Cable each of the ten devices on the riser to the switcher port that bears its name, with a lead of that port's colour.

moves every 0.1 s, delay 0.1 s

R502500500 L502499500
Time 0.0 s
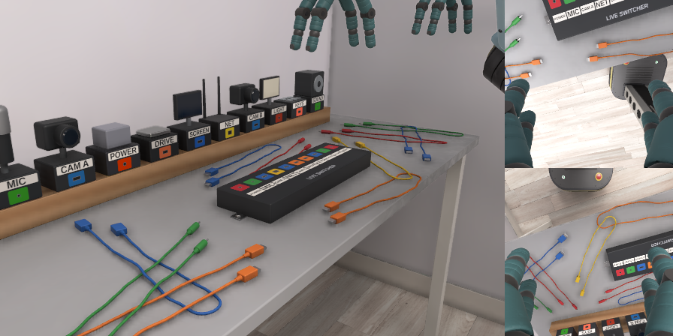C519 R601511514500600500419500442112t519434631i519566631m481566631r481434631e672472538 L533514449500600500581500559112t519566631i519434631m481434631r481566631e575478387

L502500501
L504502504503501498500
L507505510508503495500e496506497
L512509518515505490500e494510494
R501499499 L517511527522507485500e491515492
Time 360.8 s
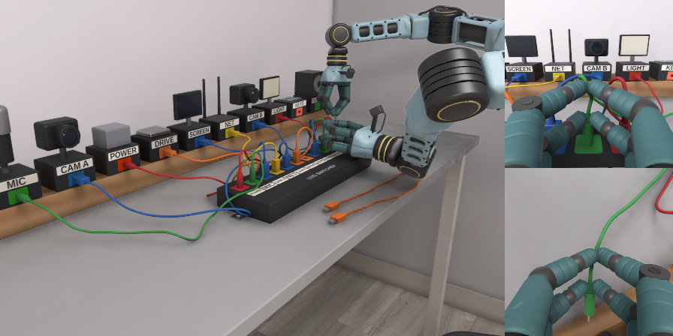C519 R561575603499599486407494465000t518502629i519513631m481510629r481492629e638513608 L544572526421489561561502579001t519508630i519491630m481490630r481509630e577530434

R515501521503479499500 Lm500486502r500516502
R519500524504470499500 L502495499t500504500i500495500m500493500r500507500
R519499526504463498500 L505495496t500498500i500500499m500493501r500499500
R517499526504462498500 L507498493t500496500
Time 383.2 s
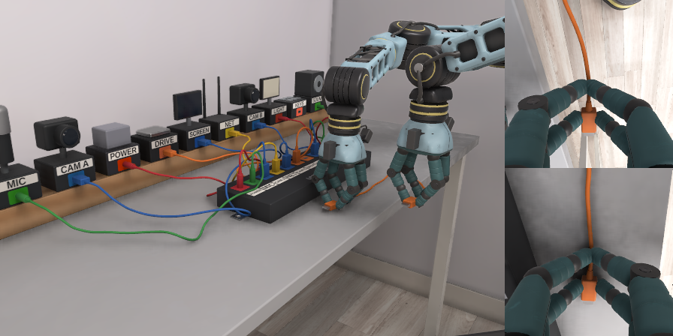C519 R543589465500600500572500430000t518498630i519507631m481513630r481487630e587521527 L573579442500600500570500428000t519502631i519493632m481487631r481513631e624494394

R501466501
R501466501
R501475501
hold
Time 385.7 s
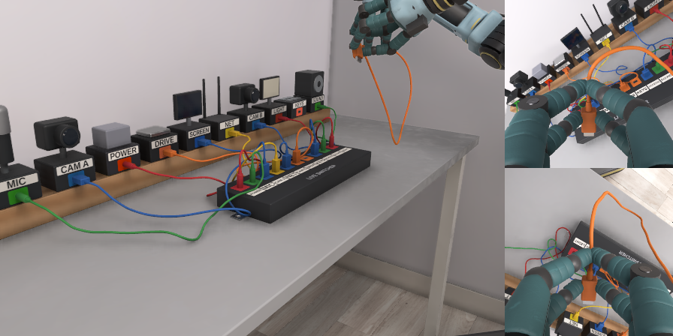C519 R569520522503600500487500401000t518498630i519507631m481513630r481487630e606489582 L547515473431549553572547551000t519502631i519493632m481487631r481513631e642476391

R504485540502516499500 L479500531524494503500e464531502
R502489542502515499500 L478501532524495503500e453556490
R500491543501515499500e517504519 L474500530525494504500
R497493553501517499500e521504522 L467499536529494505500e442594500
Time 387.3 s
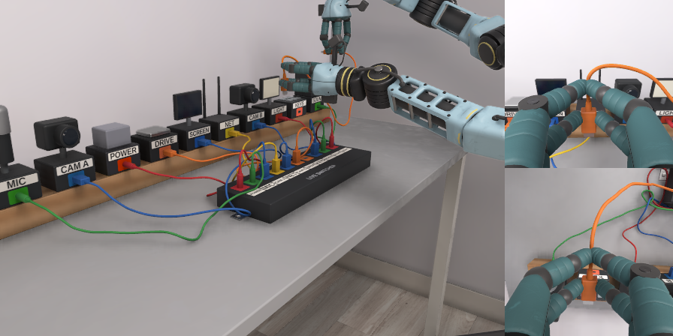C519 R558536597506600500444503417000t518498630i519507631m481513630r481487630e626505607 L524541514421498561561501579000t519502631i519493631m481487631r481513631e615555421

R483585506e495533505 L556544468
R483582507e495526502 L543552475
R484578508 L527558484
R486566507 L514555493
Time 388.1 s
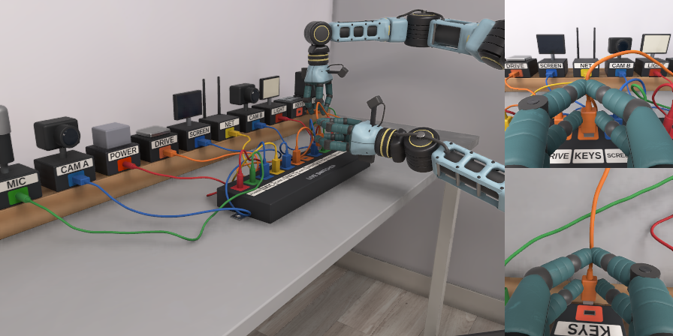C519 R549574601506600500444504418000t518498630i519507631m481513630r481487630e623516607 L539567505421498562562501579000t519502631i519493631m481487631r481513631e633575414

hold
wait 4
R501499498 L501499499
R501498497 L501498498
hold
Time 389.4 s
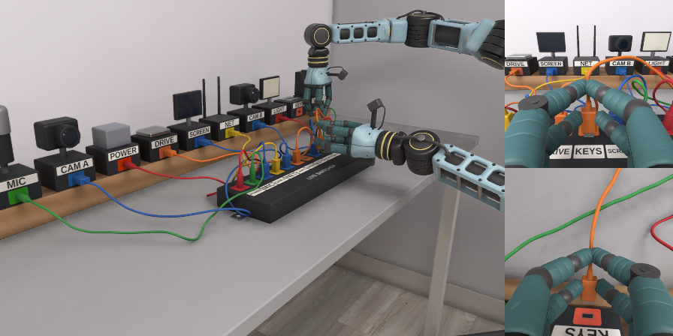C519 R549575600505600500444503417000t518498630i519507631m481513630r481487630e622516607 L540568504421498562562501579000t519502631i519493631m481487631r481513631e634576414

L493507505
L490508508
L488506510
L487503510
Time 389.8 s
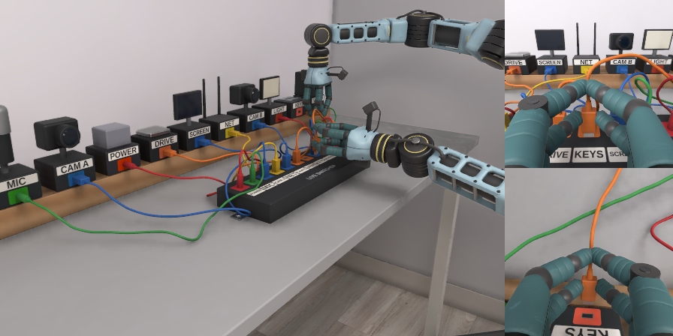C519 R549575600505600500444503417000t518498630i519507631m481513630r481487630e622516607 L537570507421498562562501579000t519502631i519493631m481487631r481513631e633576418

L487501511
L488498510
L489496509
L495493504
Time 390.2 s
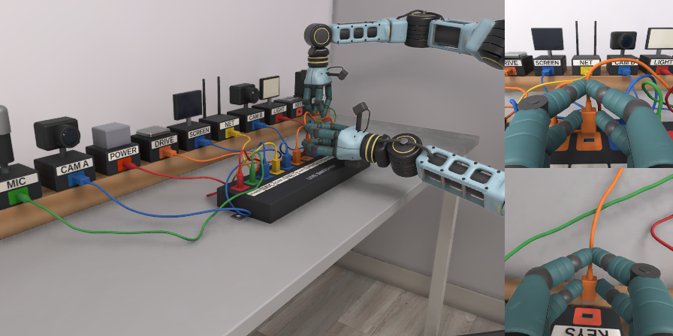C519 R549575600505600500444503417000t518498630i519507631m481513630r481487630e622516607 L533570510421498562562501579000t519502631i519493631m481487631r481513631e631576422

L501490499
L504492497
hold
hold
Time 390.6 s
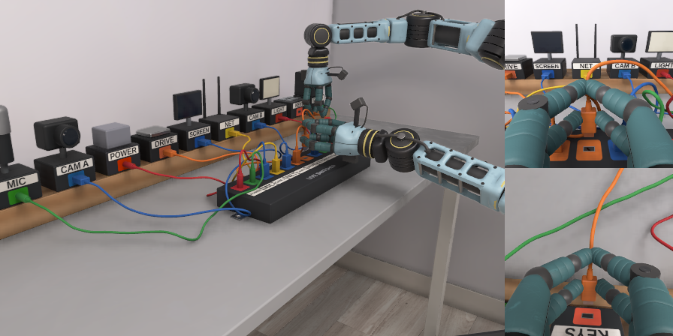C519 R549575600506600500444503417000t518498630i519507631m481513630r481487630e622516607 L532568510421498562562501579000t519502631i519493631m481487631r481513631e630574422

hold
hold
R495499504500501500500 L502503499502500502500
R490499507500501499500 L503507498503500503500
R488499509 L503512498503500504500
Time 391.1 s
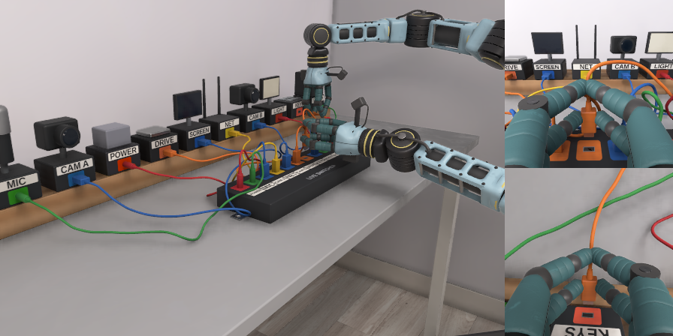C519 R548575601506600500443503418000t518498630i519507631m481513630r481487630e621516606 L533568510421497562562501579000t519502631i519493631m481487631r481513631e631575423

R490499507 L502512498
R492499506 L502512498
R494499504501500501500 L502510499
R497499503 L501508500499500499500
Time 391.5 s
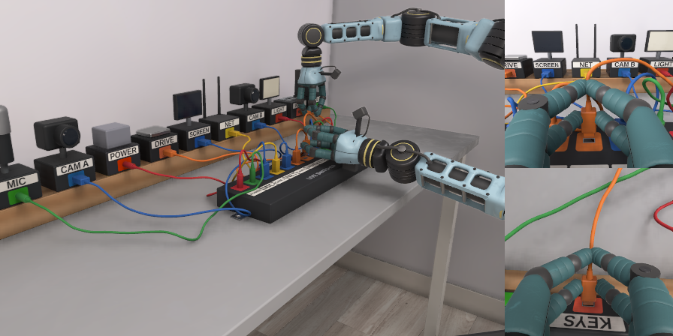C519 R545575603507600500443504418000t518498630i519507631m481513630r481487630e618515604 L533572510421494562562501579000t519502631i519493631m481487631r481513631e634578426

L500507500498500498500
L500506500498500497500
R500499500500500501500
hold
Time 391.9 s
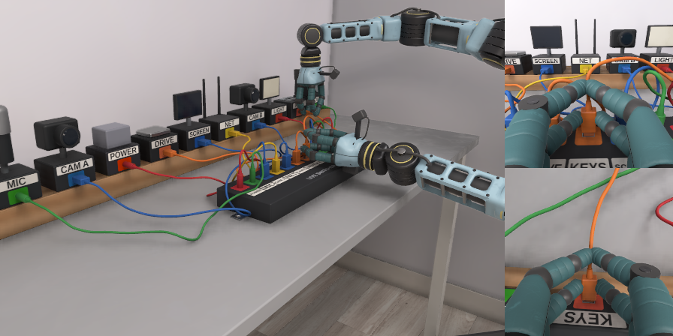C519 R544575604506600501443504418000t518498630i519507631m481513630r481487630e617515604 L533574510421496562562502579000t519502631i519493631m481487631r481513631e634578426

hold
hold
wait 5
R499499501 L501504499499500499500
R497499502501500501500 L501506499
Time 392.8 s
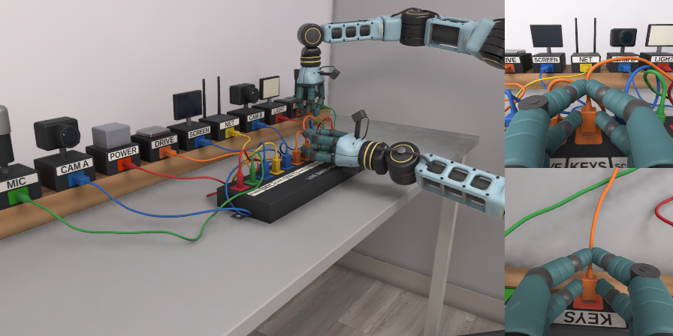C519 R544575604506600500443504418000t518498630i519507631m481513630r481487630e617515604 L533574510421496562562501579000t519502631i519493631m481487631r481513631e634578426

R496499503 L501508499
R495498504 L501509499
R494499505 L501511499
R494499505 L501511499
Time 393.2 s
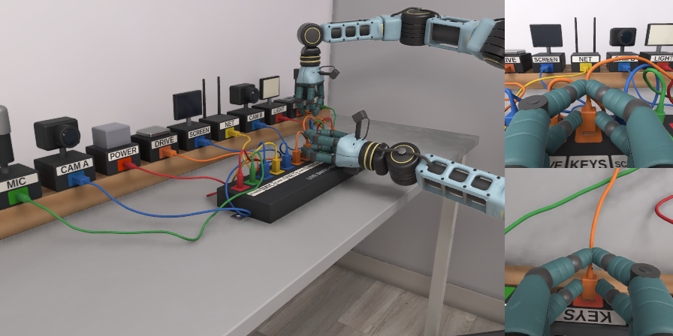C519 R543575604505600501443504418000t518498630i519507631m481513630r481487630e616515603 L533574510422496562562502578000t519502631i519493631m481487631r481513631e634578426

L500511499
R496500503
R496501503 L498510501
L497510501
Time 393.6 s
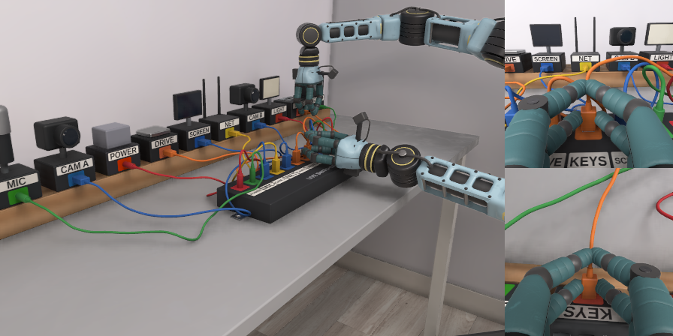C519 R543575605505600501443504418000t518498630i519507631m481513630r481487630e615515603 L533575509422496562562502578000t519502631i519493631m481487631r481513631e635578427

L497509501
R497501503 L498508500
R500501501 L499506500
R502500499 L499503499
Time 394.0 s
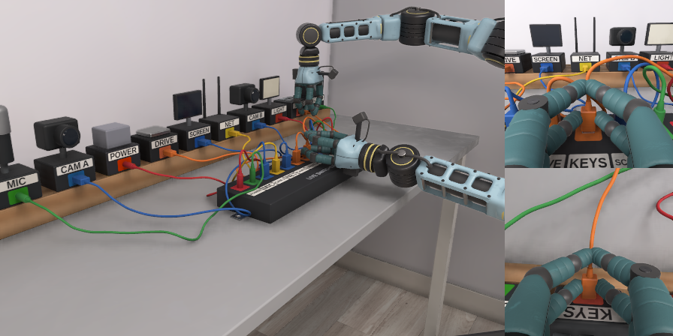C519 R543575605505600501443504418000t518498630i519507631m481513630r481487630e616515603 L533575510422496562562502578000t519502631i519493631m481487631r481513631e634578427

hold
R502499499 L500503499
hold
hold
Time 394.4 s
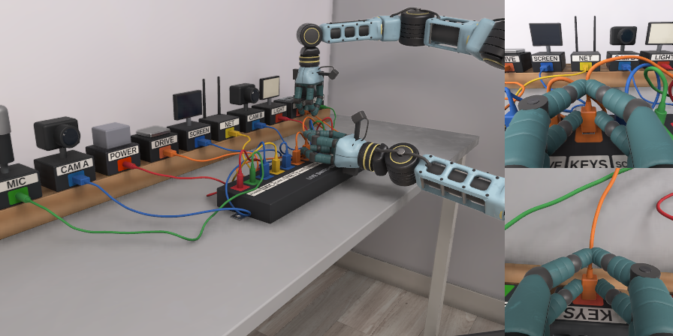C519 R543575605505600501443504418000t518498630i519507631m481513630r481487630e617515603 L533574510422497562562502579000t519502631i519493631m481487631r481513631e634578426

hold
L501505499
L502508498
L503510497
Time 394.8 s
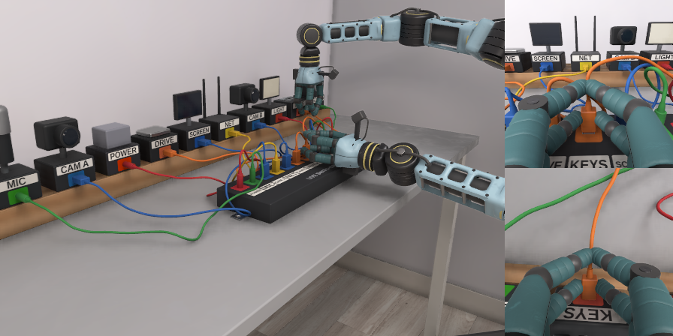C519 R543575605505600501443504418000t518498630i519507631m481513630r481487630e617515604 L533574510422497562562502578000t519502631i519493631m481487631r481513631e634578425

L503511497
L501511498
L499508500
L498507501
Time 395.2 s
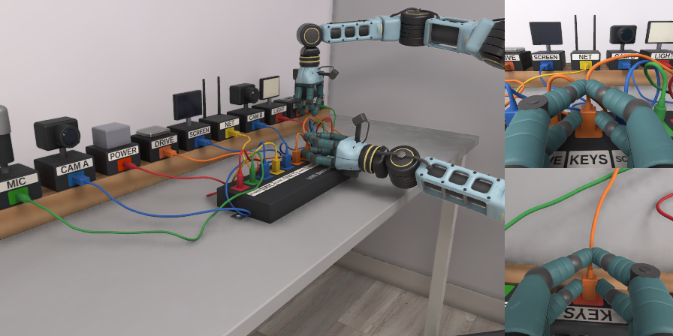C519 R543575605505600501443504418000t518498630i519507631m481513630r481487630e617515604 L533576510422496562562502578000t519502631i519493631m481487631r481513631e635579426

L498507501
L498507501
L498506500
L499502499
L500499499
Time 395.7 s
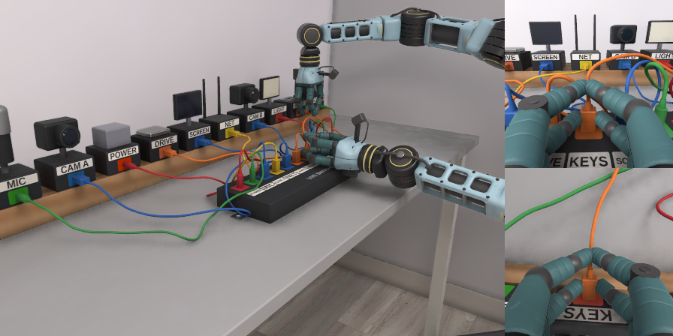C519 R543575605505600501443504418000t518498630i519507631m481513630r481487630e617515603 L533576510422496562562502578000t519502631i519493631m481487631r481513631e634578427

hold
L501499499
hold
hold
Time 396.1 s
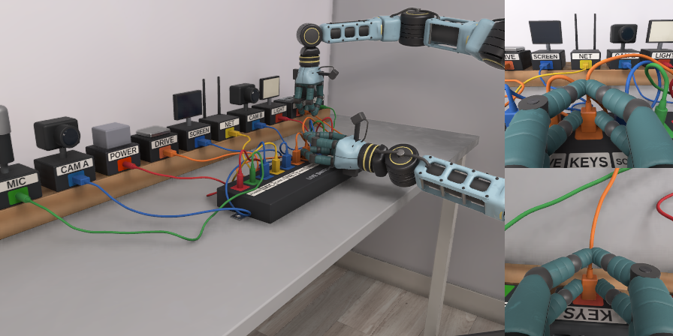C519 R543575605505600501443504418000t518498630i519507631m481513630r481487630e617515604 L533575510422497562562502579000t519502631i519493631m481487631r481513631e634578426

hold
Rt500530477i500455458m500456464r500544464 Lt500468474i500544457m500545462r500455462
Rt500520485i500465472m500464476r500535476 Lt500478484i500535472m500536475r500464475
Rt500499497i500490492m500487493r500513493 Lt500500496i500510492m500513493r500487493
Rt500482501i500512499m500506500r500494500 Lt500517500i500488499m500494500r500506500
Rt500482502i500516501m500509501r500491501 Lt500519501i500484500m500491500r500509500
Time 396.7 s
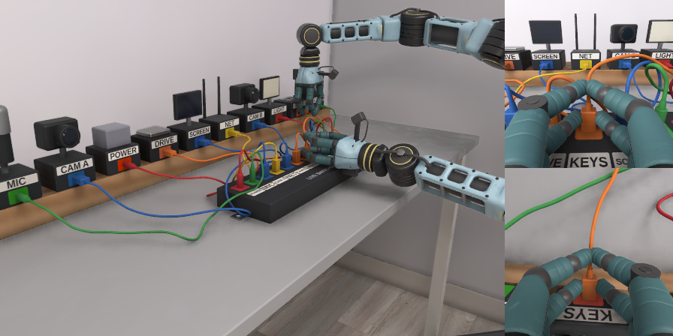C519 R543575605505600501443504418000t518496629i519507630m481514630r481487630e617515604 L533575510421497562562501579000t519504630i519494631m481487631r481514631e634578425

R501499499i500518502m500509501r500491501 Lt500515502m500491501r500509501
Ri500509501m500506501r500494501 Lt500506500r500506500
Ri500503500m500501500r500498500 Lt500501500i500497501m500498500r500502500
Ri500499500 Lr500502500
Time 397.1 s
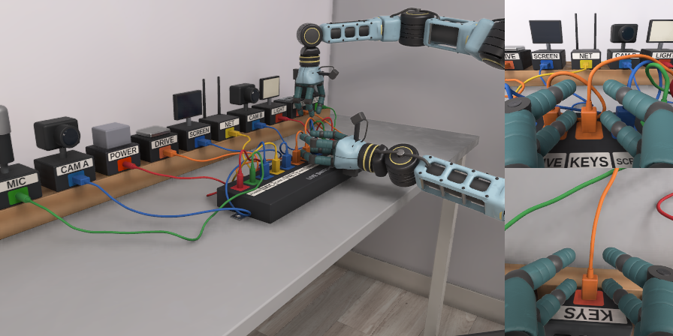C519 R543575605505600501443504418027t518479631i519522631m481522631r481478631e617515604 L533575510421498562562501579026t519522631i519479631m481479631r481520631e634578425

hold
Lr500503501
R501495500 L504499497
R501491499 L507499494
R500484499 L513499490r500503501e504501485
R501478499 L517499487500500500500r500501500e507502480
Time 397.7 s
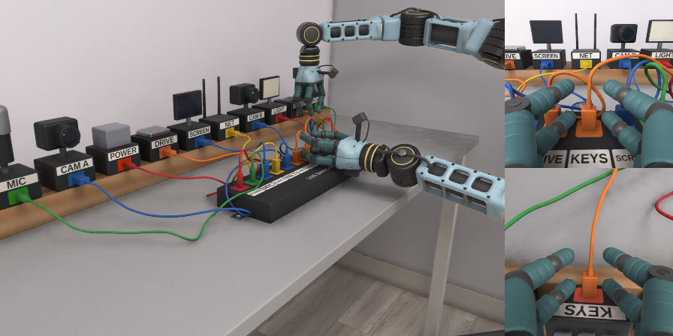C519 R543574605505600501443504418027t518479631i519521631m481522631r481478631e617515604 L534575509421498562562501579027t519521631i519478631m481478631r481522631e634578425

R501468498 L521496483r500499500e509502475
R502461494 L524492480
R503460481 L523488476499500499500
R503463466 L521485470498500497500
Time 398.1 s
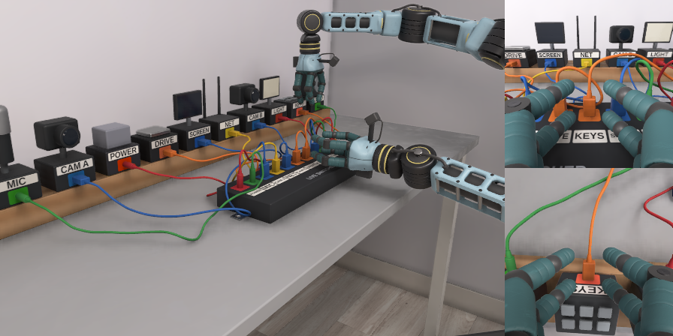C519 R543563603504600501443503418027t518479631i519521631m481522631r481478631e617512603 L541574503421498562562501579027t519521631i519478631m481478631r481522631e638579414

R503463448 L520481461496500494500
R503461437 L521478454494500491500
R503463437 L521479455494500491500
R504468445 L519483461495500492500
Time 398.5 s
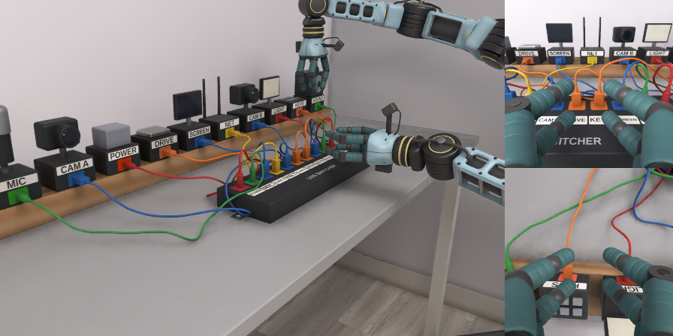C519 R543553589504600502443504418027t518479631i519521631m481522631r481478631e616509602 L546568492421506561561501579027t519521631i519478631m481478631r481522631e638573401

R503479463 L513489474
hold
R501496492
hold
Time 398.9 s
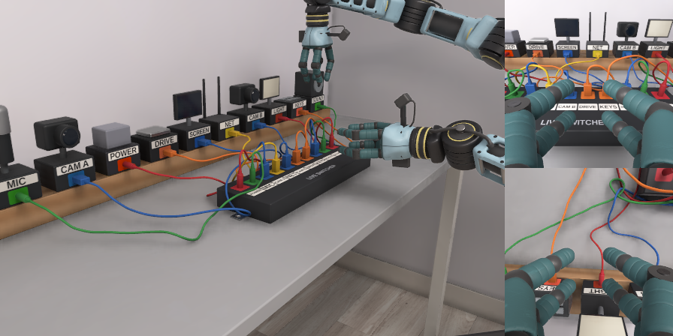C519 R544546577505600502443504418027t518479631i519521631m481522631r481478631e613506599 L550565484422512561561500579027t519521631i519478631m481478631r481522631e638564389

hold
hold
R505497495t500488500i500512500m500512500r500489500 L502483498t500512500i500488500m500489500r500512500e493488494
R509496490t500476500i500524500m500523500r500477500 L504467496498500500500t500524500i500476500m500477500r500523500e488475488
R515493484500499500500t500476500i500525500m500524500r500476500 L510455488489501501500t500524500i500476500m500476500r500524500e484452476
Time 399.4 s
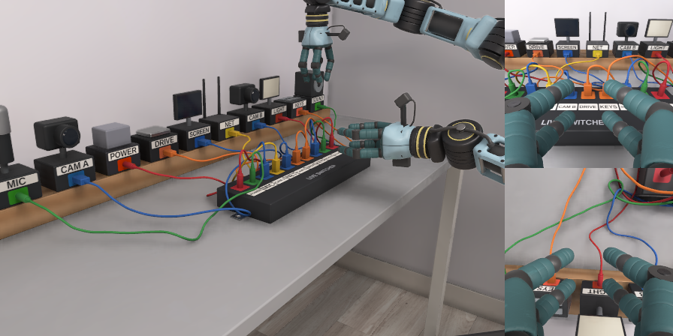C519 R544546577505600501443504418031t518476631i519523631m481524631r481476631e613506599 L550565484422512561561500579032t519524631i519476632m481476631r481524631e638563388

R519492479500496500500 L518453479478503502500i500483499e487430466
R523490475499493500500 L527458466464507503500i500492499
R525490472499489501500 L534465457454511504500
R526489471499486501500 L537474451447516504500
